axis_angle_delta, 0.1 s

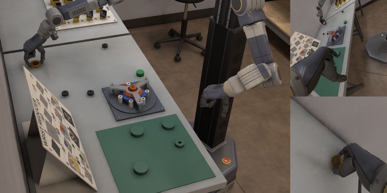R 674 -462 16, 1 0 -100, 96 -29 1, 26, tips 15 18 124, 15 74 125, 6 44 69, -10 40 61, -21 40 55. L 375 356 133, 0 0 -100, -26 97 0, 50, tips 15 -2 125, 15 -90 125, 6 -44 74, -10 -41 66, -21 -39 60. Base. Camera 1349 1070 1125, -52 -58 -63, -77 64 4

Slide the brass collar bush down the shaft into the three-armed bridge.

right position: 0.0 0.0 0.0; gripper: 1.2; thumb: 0.1 1.2 -0.2; index: 0.1 -1.3 -0.3; middle: 0.0 0.0 -0.2; ring: 0.0 0.0 -0.3; little: 0.0 0.0 -0.2
left position: 0.0 0.0 0.0; gripper: 5.0; thumb: 0.0 0.0 0.0; index: 0.0 0.0 0.0; middle: 0.0 0.0 0.0; little: 0.0 0.0 -0.1
base: 0.0 0.0 0.0
